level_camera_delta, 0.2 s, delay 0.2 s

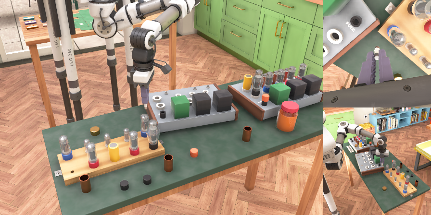R -65 580 957, 0 100 -1, -19 -1 -98, 8. Base. Camera 729, -1 54 84, 100 1 0

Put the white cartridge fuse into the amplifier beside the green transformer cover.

R559510522501479500492 B500500500
